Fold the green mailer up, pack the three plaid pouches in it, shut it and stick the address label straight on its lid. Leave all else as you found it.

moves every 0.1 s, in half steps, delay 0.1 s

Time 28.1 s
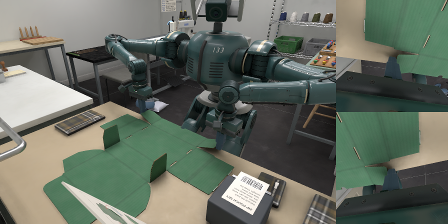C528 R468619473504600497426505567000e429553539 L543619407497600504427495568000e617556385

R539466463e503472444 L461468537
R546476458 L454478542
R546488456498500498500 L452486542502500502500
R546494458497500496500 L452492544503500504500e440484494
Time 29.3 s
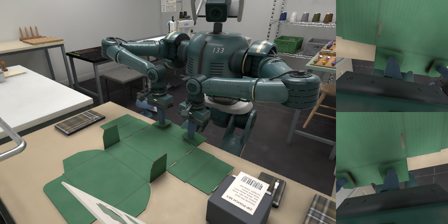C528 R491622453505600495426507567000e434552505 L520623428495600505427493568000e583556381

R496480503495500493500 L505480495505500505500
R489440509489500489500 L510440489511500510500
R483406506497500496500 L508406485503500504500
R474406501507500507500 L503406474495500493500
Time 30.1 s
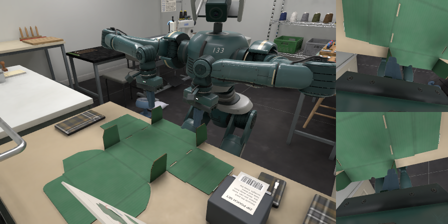C528 R478602456504600496426506567000e431544520 L526602414496600504427494568000e597547382

R379506545 L554504380e579516512
R379508545 L554506382
R381518543 L553516388
R392532538e507516557 L548532395
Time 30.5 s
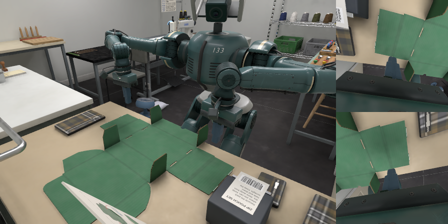C528 R451602466505600496426506567000e429549541 L537602389496600505427494568000e615551384

R428554527e504518531 L532554430
R466568514e500522512 L515570466
R489562505 L506564489
R498544500 L502544498
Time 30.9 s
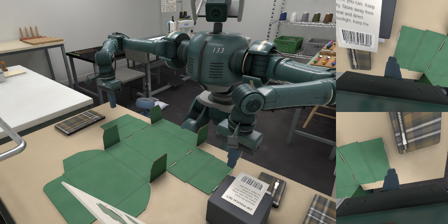C528 R435612472505600496426506567000e430554549 L544613373496600505427494568000e620556386

R500522500500500502500 L500522502498500500500
hold
hold
L500500500
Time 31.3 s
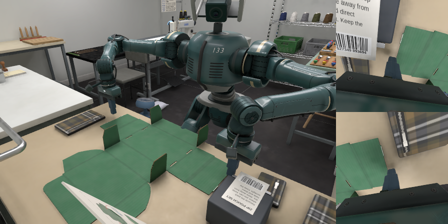C528 R435618472504600496426506567000e430555549 L545619373496600504427494568000e620558386

R500504500 L500504500
R500518500 L500518498
R498532500 L500532498
R498532500 L498530498
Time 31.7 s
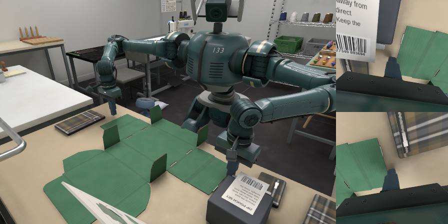C528 R434621472504600496426505567000e430556549 L545622373496600504427494568000e620558386

R500522500 L498522500
R509510495 L493512507
R516502488 L486502512
R514496486 L486494512
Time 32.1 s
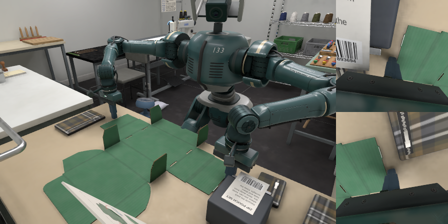C528 R435625472504600496426505567000e430557548 L544625374496600504427495568000e619560385

R509484491 L491484507
R510462489 L489462509
R514446486 L484444514
R520438483 L479438519
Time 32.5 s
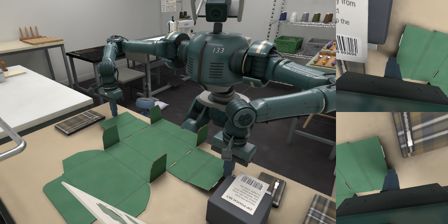C528 R436619470503600497427504568000e429556546 L542620374497600503426496567000e618558385

R523436479e500474482 L477438521e486476496
R523446479e500474482 L477446521e484476496
R518460482 L482460518e486480498
R500504500 L500504500
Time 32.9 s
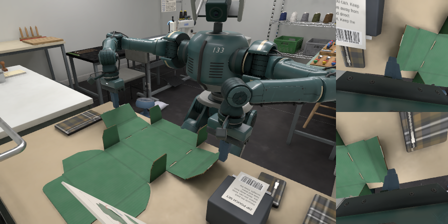C528 R440607467503600497426505567000e429551543 L538607378497600503427495568000e615554384

R479546519 L521546481
R472564527 L530564474
R475562523 L527564475
R484558518 L518558484
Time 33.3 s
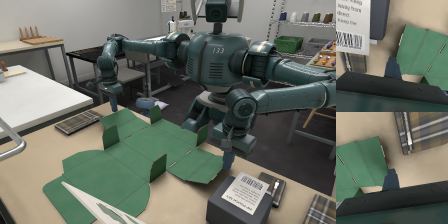C528 R436616470504600496426505567000e430555546 L542617375496600504427495568000e618556385

R493550509e500510502 L507548493
R502528498 L498530502
R509510491 L491510509
R509498491 L491498509
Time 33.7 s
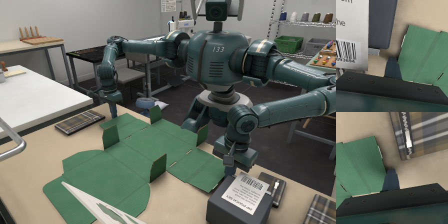C528 R435625471504600496426505567000e430557548 L543625373496600504427495568000e619558385

R507488493 L493488505
R507466493 L493466505
R511446489 L489446511
R516432484 L482432518
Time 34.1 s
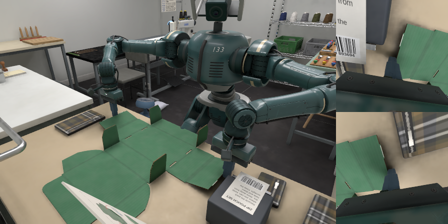C528 R437620470504600497426505567000e429556547 L542620375496600503427495568000e618558385

R523424479 L477424521
R530424474e500468470 L470424526
R534428468e501464464 L463428533
R542432459e502464454 L456432543
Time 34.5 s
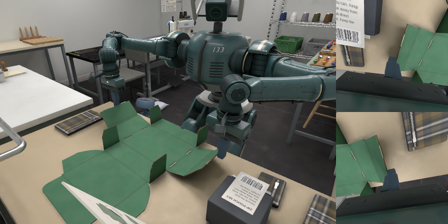C528 R442604465504600497426505567000e429551543 L537605379496600503427495568000e615553384

R551438452 L449438548e448462495
R557450447 L443450553
R562462444 L438460556
R562480444 L438480558
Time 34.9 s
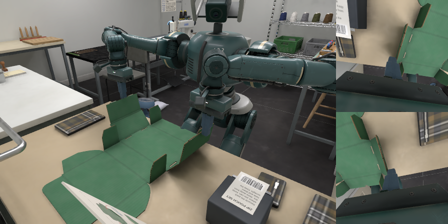C528 R454592455504600496426505567000e430543531 L525592390496600503427495568000e603546383

R562494444 L438494558
R558508445 L442508555
R553514451e516492438 L447514549
R534514468e513492459 L466514532
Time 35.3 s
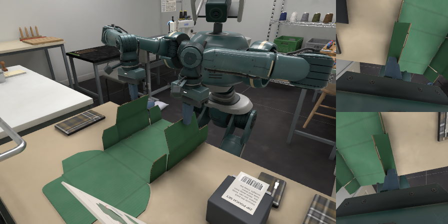C528 R467591443504600497426505567000e433540515 L512591403497600503427495568000e588543383

L486508512
R477500521 L523502479
R445496549 L555496447
R431496564 L569494434
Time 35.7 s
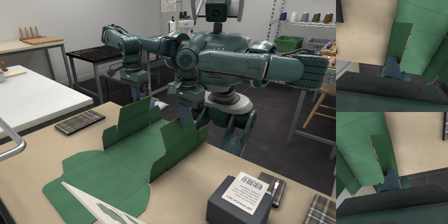C528 R466592443504600496426506567000e434540512 L513592402496600503427495568000e586543383

R431496564 L569496436e579506500
R436494560 L564496440
R443494553 L557494447
R466496530 L534496468
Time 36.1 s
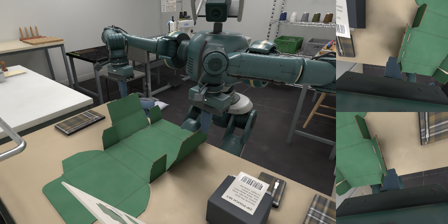C528 R451591457504600496426506567000e430543530 L528591388496600504427494568000e603545383

R489500511 L511498489
R498500502
L500500500
R504500501 L498500502500498500540
R516500504502500500500 L489500509500484500540
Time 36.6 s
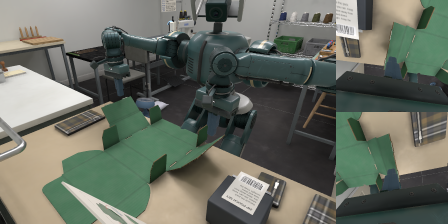C528 R448590459504600496426506567000e430544535 L530591386496600504427495568000e607546383

R529500510 L478502517500466498540
R546500518504500499500e502490500 L466502526500450498540
R557500524e504486499 L458500531500438498540
R563500525504500499500 L455500534500432498540
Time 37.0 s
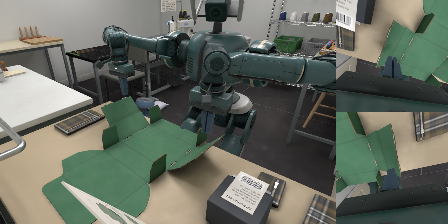C528 R455590462504600498426505567000e430543534 L526591389496600503413495549007e602545383

R563500525506500497500 L453500534500430498540e449478503
R563500525506500497500 L453500534500430498540e449476505
R561500524504500499500 L455502534500430498540e447480507
R562500522504500499500 L455502534500430498540
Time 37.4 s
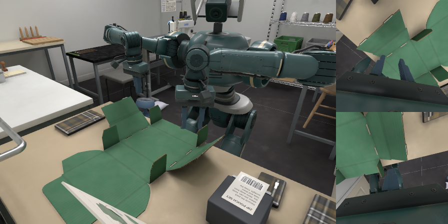C528 R469591467505600502426503568000e431541533 L516591396498600501400498498043e591541383

R564502523506498497500 L455506536500430498540
R564508523 L453518538502430498540
R560516522504500499500 L453534536502434498540
R552528517504500499500e504494468 L459566533500450498500
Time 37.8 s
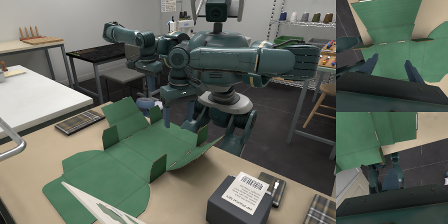C528 R482591472506600505426501567000e431538528 L506593404499600500415499448079e579538385

R545542510504500499500e505500462 L466594528498468500500
R530544504e502510470 L477596519500484502500
R516540500500500498500e499518480 L489582511
R508532497e498514488 L493562507
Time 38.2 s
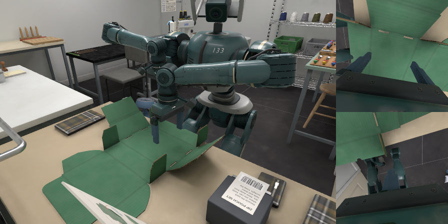C528 R492599475506600508426500567000e432539520 L498610410500600500432500427110e569544386

R504522497 L495540505
R502512498 L497520504
L500506500
hold
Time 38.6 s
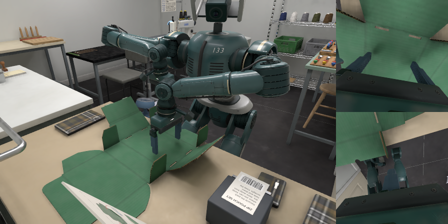C528 R493605474507599508426500567000e432541518 L497620411500600500432500427110e566549386

hold
R496520499 L498512500
R492544501500498500500 L496524499500498500500
R492556501 L494532499
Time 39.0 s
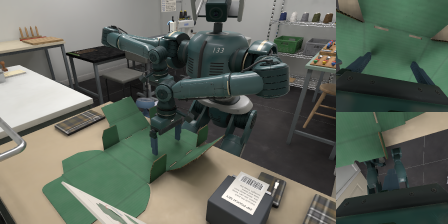C528 R493608474507599507426500567000e432542518 L497622411499600500432500427110e566550386

R492556499500498500500 L496532499500498500500
R492544499 L496526499500498500500e492504503
R492530499500498500500 L496532499e492508503
R489508492
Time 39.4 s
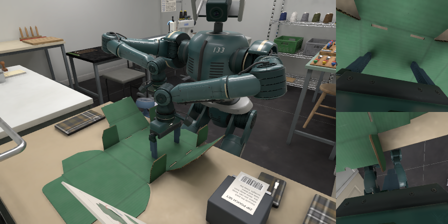C528 R491618474507599508425500566000e431549517 L496625411500600500433500426110e565551387

R488486484e502488500
R486474484e504478503
R488472486
R484470484
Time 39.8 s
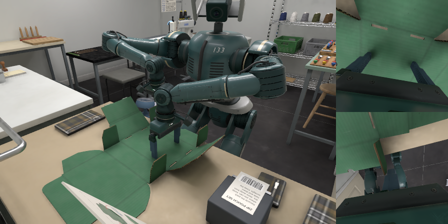C528 R489615472507599508425500566000e431547518 L496625411500600500433500426110e564551387

R481468479
R477468473
R472468466
R469474464
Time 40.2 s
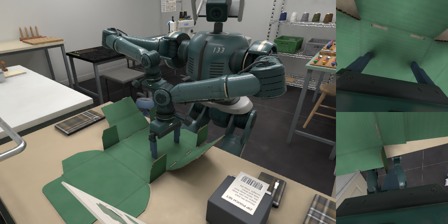C528 R485608468507599508425500566000e431544519 L496625411500600500433500426110e564551387

R465480461
R461488457
R459496456
R463506459e502500488
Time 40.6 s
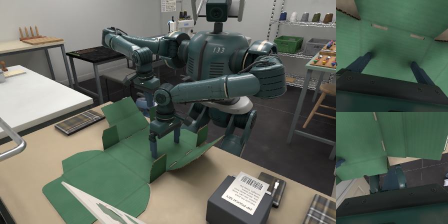C528 R478604459507599508425500566000e432543517 L496625411500600500433500426110e564551387

R467512461e504500482
R472516468
R477518477 L496526499
R486512486 L496494499
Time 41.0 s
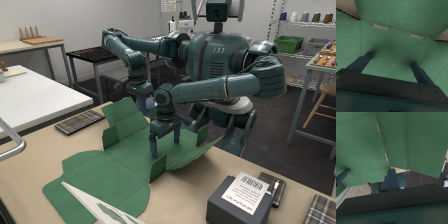C528 R471606452507599508425500566000e432544514 L496625411500600500433500426110e564551387

R495506493 L496456499
L498412502500498502500
L503396504
R500500500 L512416514
